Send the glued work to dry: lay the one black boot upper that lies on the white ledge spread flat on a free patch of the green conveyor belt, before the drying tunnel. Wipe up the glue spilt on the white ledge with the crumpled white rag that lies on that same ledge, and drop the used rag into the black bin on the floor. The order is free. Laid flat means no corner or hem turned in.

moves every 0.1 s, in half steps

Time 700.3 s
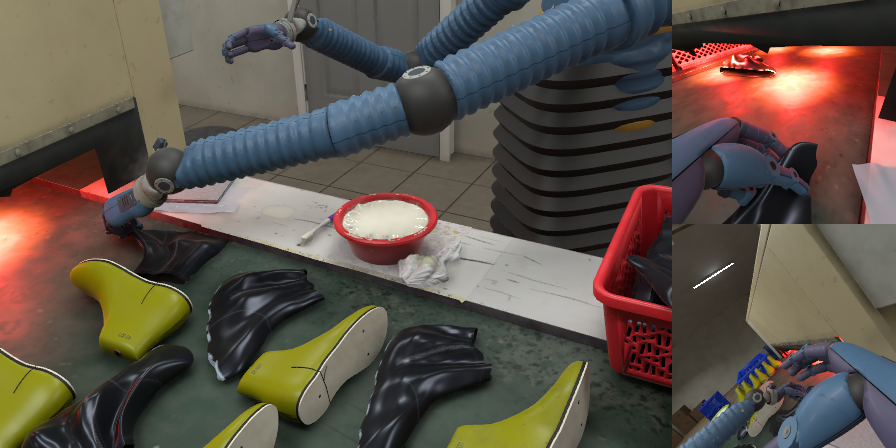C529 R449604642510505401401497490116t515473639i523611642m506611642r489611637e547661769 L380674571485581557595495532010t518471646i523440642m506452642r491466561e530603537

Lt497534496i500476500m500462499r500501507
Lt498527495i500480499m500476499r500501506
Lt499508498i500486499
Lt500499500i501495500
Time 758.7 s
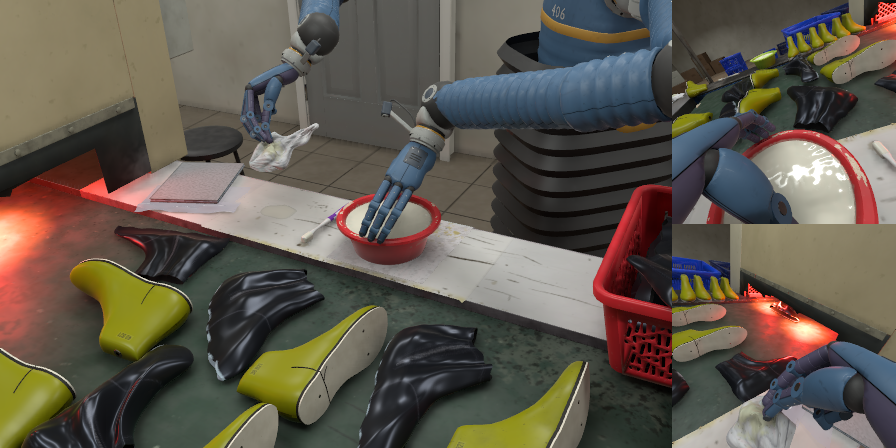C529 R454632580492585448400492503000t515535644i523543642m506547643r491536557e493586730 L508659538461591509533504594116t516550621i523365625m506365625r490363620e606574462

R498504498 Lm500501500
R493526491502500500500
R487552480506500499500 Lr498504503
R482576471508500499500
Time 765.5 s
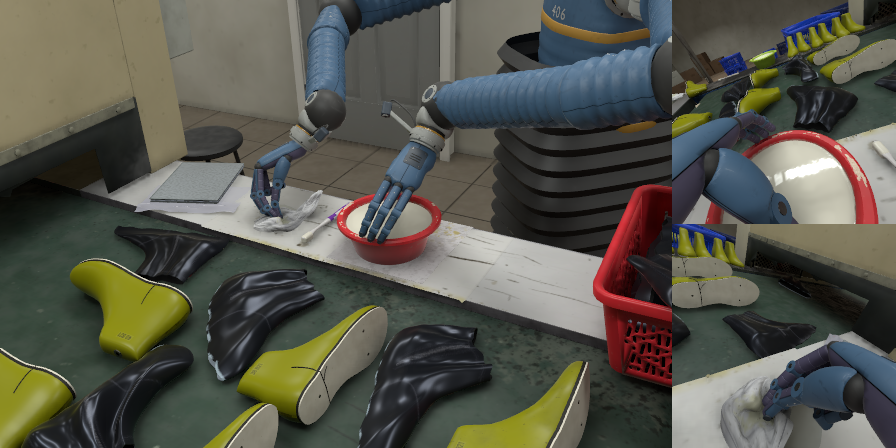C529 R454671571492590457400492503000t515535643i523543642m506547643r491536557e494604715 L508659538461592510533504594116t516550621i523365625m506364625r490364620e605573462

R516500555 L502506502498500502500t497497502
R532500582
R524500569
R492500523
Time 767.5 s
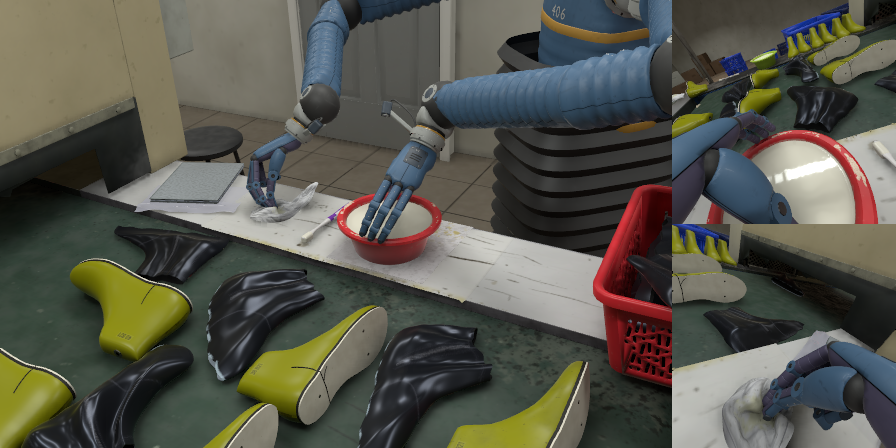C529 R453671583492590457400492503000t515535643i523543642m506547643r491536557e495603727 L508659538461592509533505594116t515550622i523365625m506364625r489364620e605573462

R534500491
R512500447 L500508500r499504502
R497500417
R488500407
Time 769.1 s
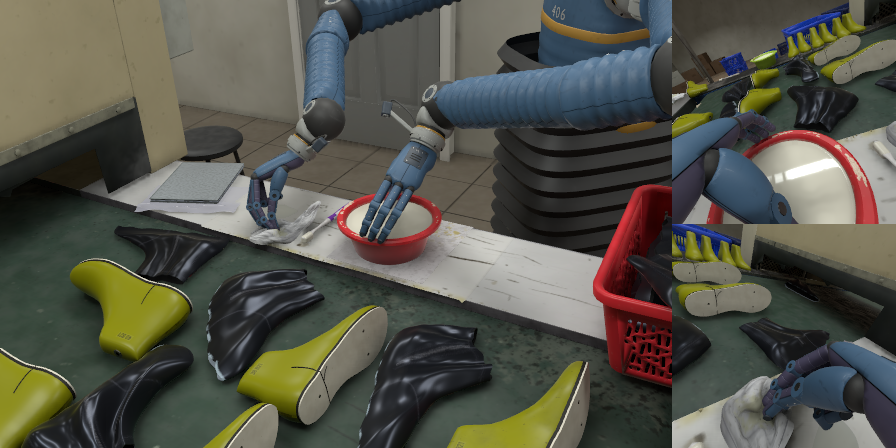C529 R454671559492590457400492503000t515535643i523543642m506547643r491536557e494605703 L508659538461591509533505594116t515550622i523365625m506364625r490364620e606573462

hold
hold
hold
hold
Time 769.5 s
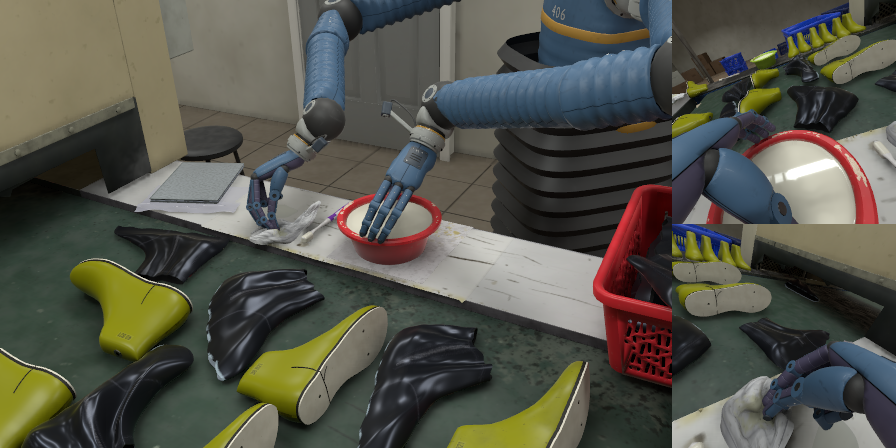C529 R454671559492590457400492503000t515535643i523543642m506547643r491536557e494605703 L508659538461591509533505594116t515550622i523365625m507364625r490365620e605573462

hold
hold
hold
Lr498503503
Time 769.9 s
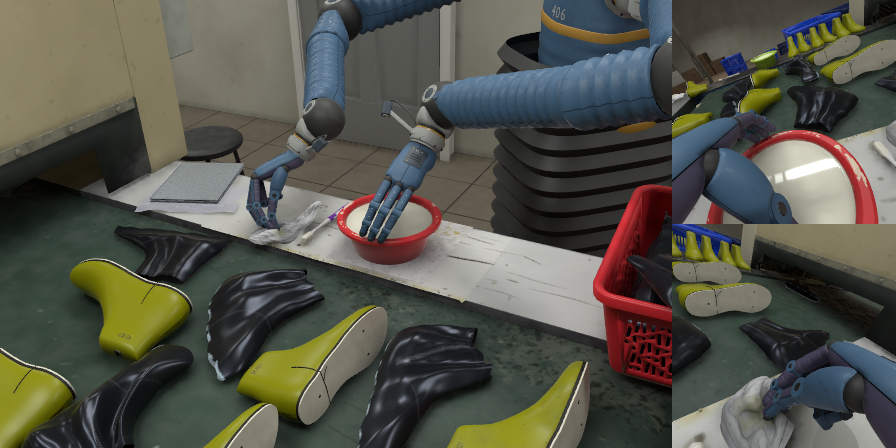C529 R454671559492590457400492503000t515535643i523543642m506547643r491536557e494605703 L508659538461591509533505594116t515550622i523365625m506364625r490365620e605573462

Lt496496503
hold
hold
hold
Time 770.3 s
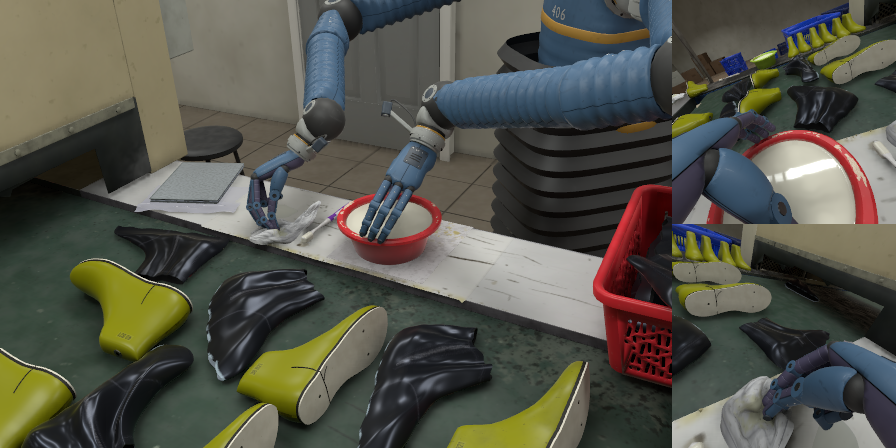C529 R454671559492590457400492503000t515535643i523543642m506547643r491536557e494605703 L508659538461591509533505594116t515550622i523365625m506364625r490364621e605573462

hold
Lt497496503r498503502
hold
hold
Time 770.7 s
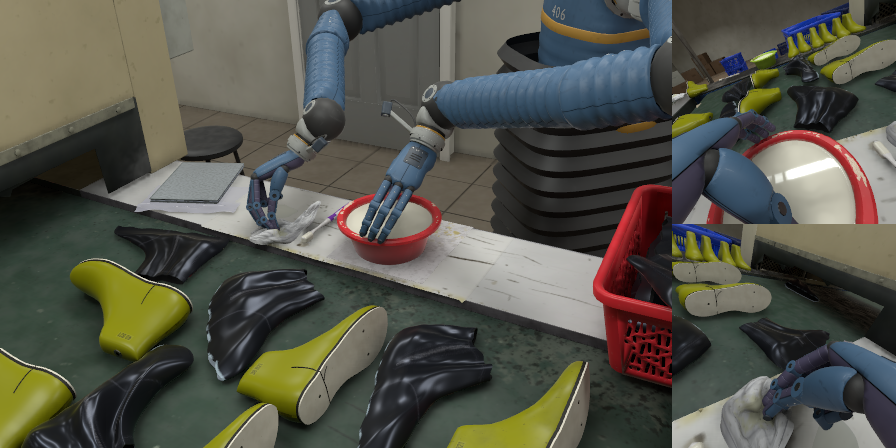C529 R454671559492590457400492503000t515535643i523543642m506547643r491536557e494605703 L508659538461592509533505594116t515550622i523365625m507364625r490364621e605573462

hold
hold
hold
hold
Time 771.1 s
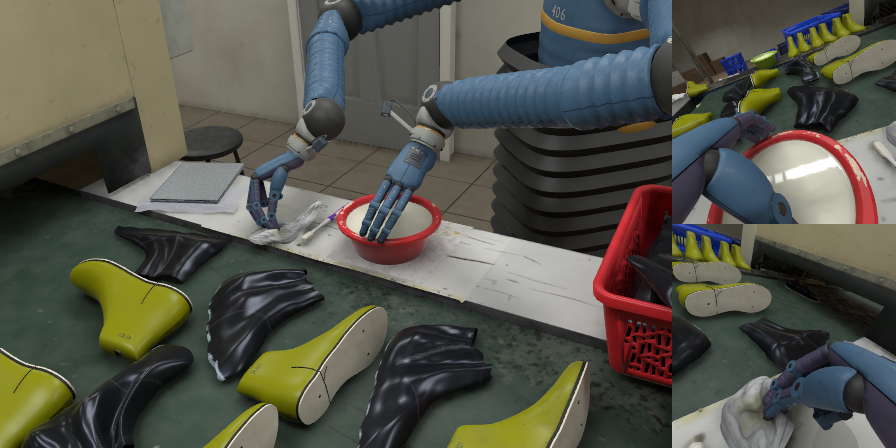C529 R454671559492590457400492503000t515535643i523543642m506547643r491536557e494605703 L508659538461592509533505594116t515550622i523365625m507364625r490364620e605573462

hold
R499500522507504497500t501513499i499496498m500493496r500499501
R497502544513510496500t500501501i501506500m500502498r500498505 Lr498504501
R497502560515512494500t500486501i501520502m500512500r500498506
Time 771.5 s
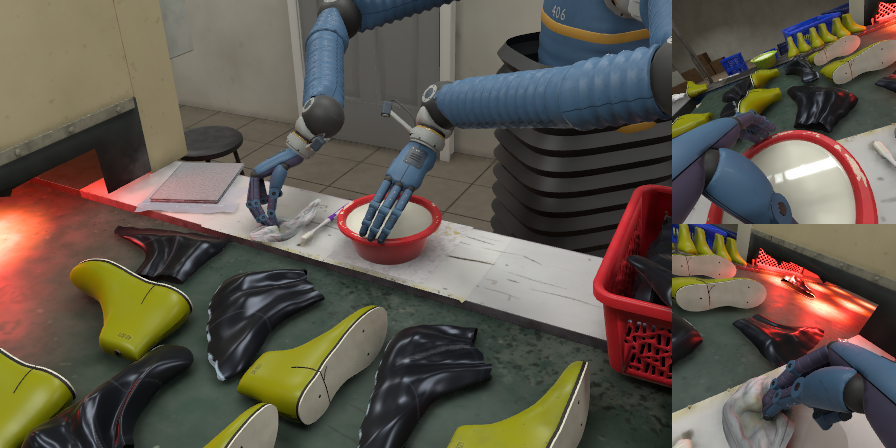C529 R454671563491592461400493506000t515535644i524544642m507548643r491535559e494603705 L508659538461591509533505594116t515550622i523365625m507364625r489364620e605573462

R500502567515512494500t500479500i502523501m500517499r500496509
R515500573513510496500t499477500i499522500m500520500r500499507
R535500572509506497500t498481499i498516499m500518500r500499506 Lr498503503
R546500570t497486499i498508499m499513500r500499504 Lm499501500
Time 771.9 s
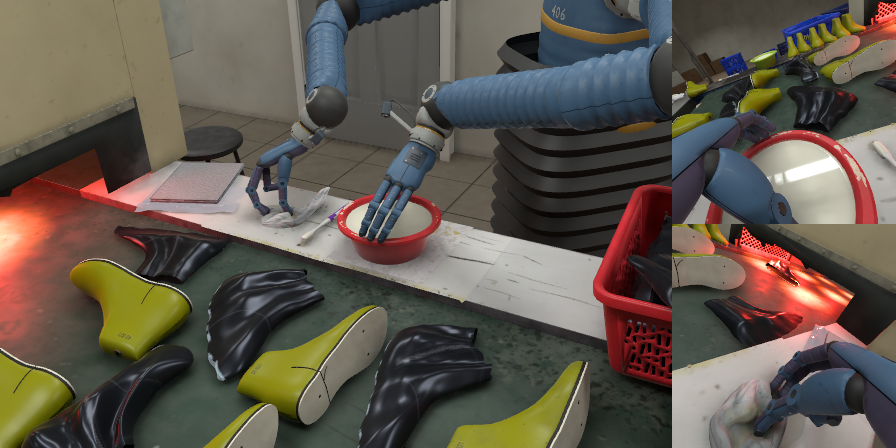C529 R457671578492595469401495512040t517514645i524570642m506569642r491533568e493601714 L507659538461591509533505594116t515550622i523365625m506364625r489364619e605573462

R542500555t497491499i500500501m500505500r500499502
R507500505i501496500m500497500
R472502459t498499499m500494500
R465502452t499502500i500498500 Lm500500501
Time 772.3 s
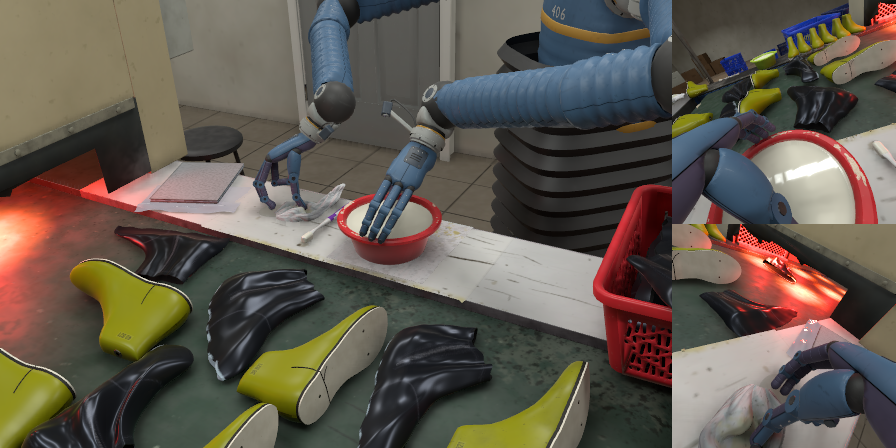C529 R458671580492595469401496512050t514505643i524569642m506571642r491531570e493600716 L508659538461591509533505594116t515550622i523365625m506365624r489364620e606573462

R475500478t499505500 Lr499503503
R502500525t499505500
R521500560t499506500
R511500548t499504500
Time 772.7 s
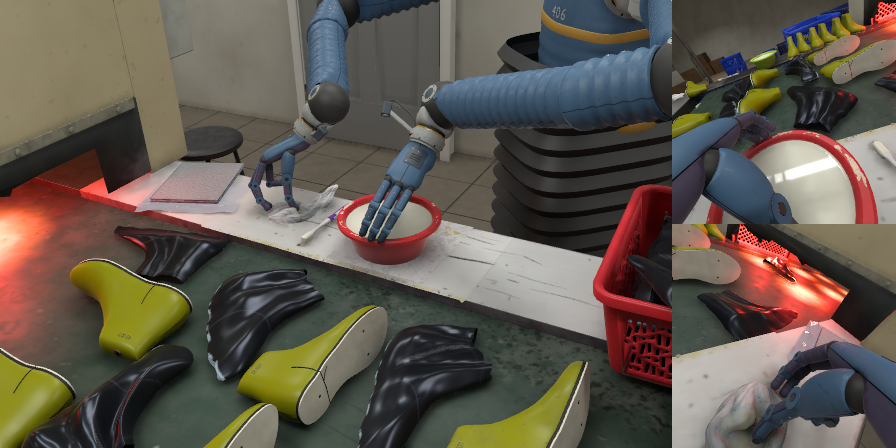C529 R458671583492595470401496512042t515512644i524569642m506569642r491531570e494600719 L508659538461592509533504594116t515550622i523365625m506365625r489364620e605573462

R486500510 L500508502
R463502466t498501500 Lm500501499r499504502
R451502450 L500508500
R476502486t499501500
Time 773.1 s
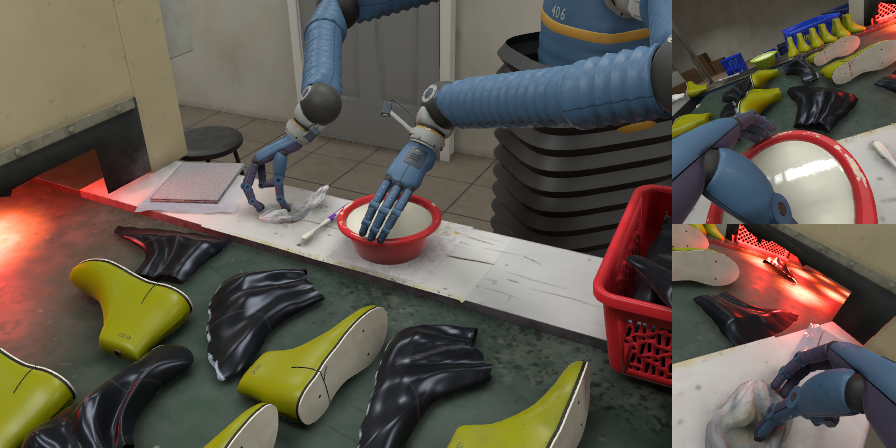C529 R453671581492595470401496512041t514513644i524569642m506569642r491531570e493600714 L508659538461591509533505594116t515550622i523365625m506365625r490364620e606573462

R509502536t500502500
R524500565 Lm500500501
R523500558
R497500508 L500508502
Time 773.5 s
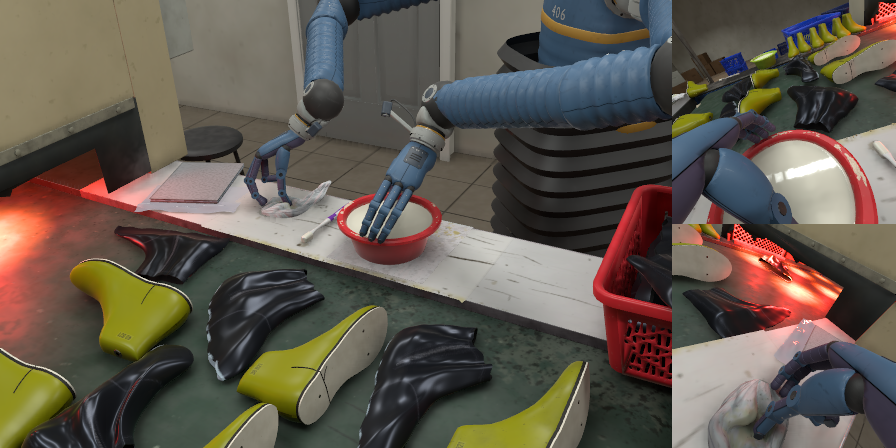C529 R454671589492595469401496512039t515515644i524569642m506569642r491531570e494599723 L508659538461592509533505594116t515550622i523365625m506365625r490364620e606573462

R470500457
R472502447
R490502474t499500500 L502508498
R521500520t500499500
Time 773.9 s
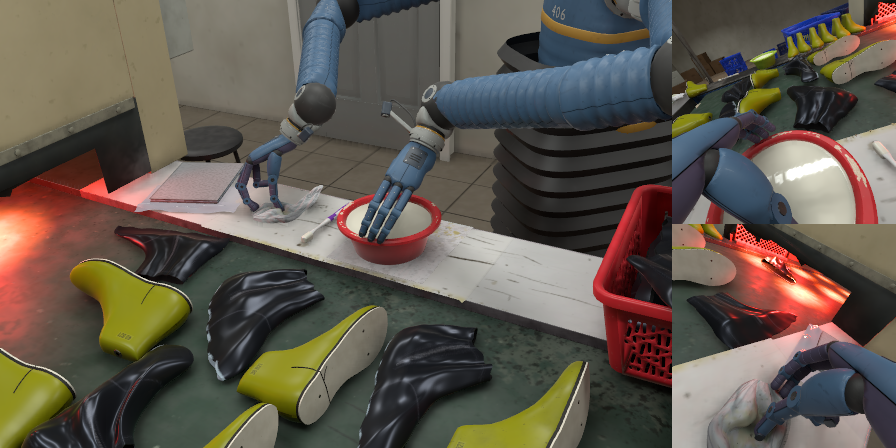C529 R450671581492595470401496512039t514515644i524569642m506569642r491531570e493599716 L508659538461591510533504594116t515550622i523365625m506365625r490365620e606573462

R543502547 L500506502
R532502529 L499506504
R508500485
R484500445
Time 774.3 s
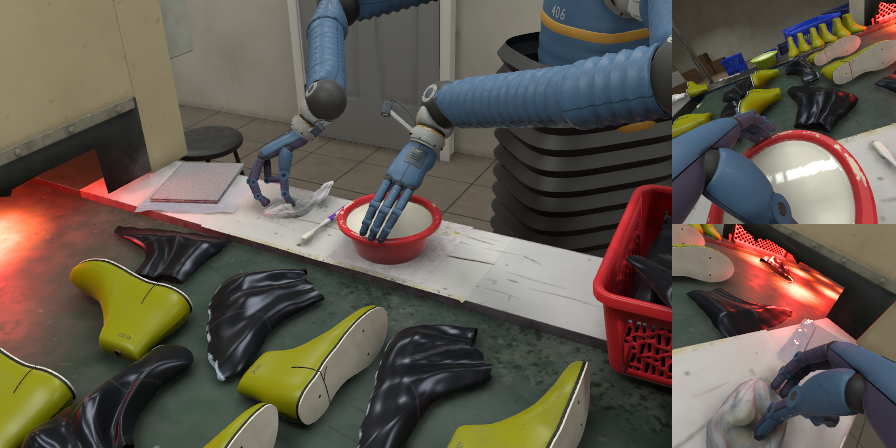C529 R455671585492595469401496512040t514514644i524569642m506569642r491531570e494600720 L508659538461591509533505594116t515550622i523365625m506365625r490364620e606574462

R476502433 L500508498
R504502472 Lr498503503
R536500526 Lt497496504
R549500550 L501506504
